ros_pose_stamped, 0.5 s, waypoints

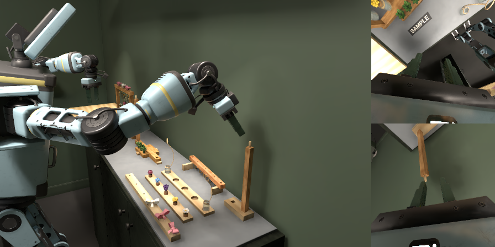R 590 -596 314, 53 -20 -82, 37 93 2, 32. L 348 362 235, -1 -1 -100, -76 -65 2, 51. Base. Camera 45 -1235 602, 46 83 -31, 87 -49 1
right_pose: {position: {x: 0.5904, y: -0.5955, z: 0.3136}, orientation: {x: 0.185, y: 0.937, z: -0.047, w: 0.294}}
right_gripper: {position: 0.0316}
left_pose: {position: {x: 0.3480, y: 0.3616, z: 0.2348}, orientation: {x: 0.907, y: -0.420, z: -0.003, w: 0.009}}
left_gripper: {position: 0.0505}
base: {forward: 0.0000, left: 0.0000, turn_left: 0.000}

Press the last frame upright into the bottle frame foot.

right_pose: {position: {x: 0.5941, y: -0.6195, z: 0.3131}, orientation: {x: 0.196, y: 0.934, z: -0.055, w: 0.294}}
left_pose: {position: {x: 0.3480, y: 0.3618, z: 0.2346}, orientation: {x: 0.907, y: -0.420, z: -0.002, w: 0.009}}
base: {forward: 0.0000, left: 0.0001, turn_left: 0.000}
